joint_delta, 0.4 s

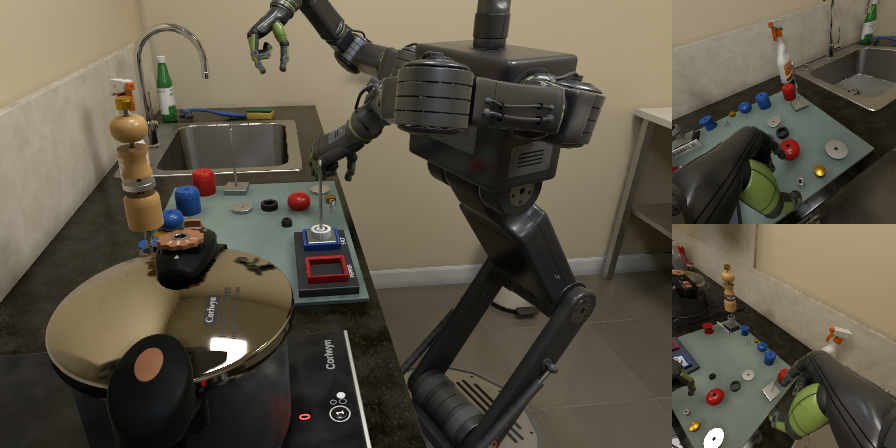R joints 109 96 -66 117 110 -88 34, 334 -367 293, -2 36 -93, 100 1 -2, 20, tips 15 22 124, 15 71 126, 7 43 74, -10 40 66, -21 39 60. L joints 103 13 -101 129 53 -58 110, 297 -129 100, -19 -33 -92, -87 49 1, 32, tips 15 -15 125, 15 -79 125, 6 -44 74, -10 -40 66, -21 -39 59. Torso joints 432. Base. Camera 747 791 487, -40 -80 -44, -89 45 0

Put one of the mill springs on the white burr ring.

R500500500499501499499501t500499500i500500500m500500500l499500500 L459491463495430500522501t500500500i500500500m500500500r500500500l500500500 B500500500
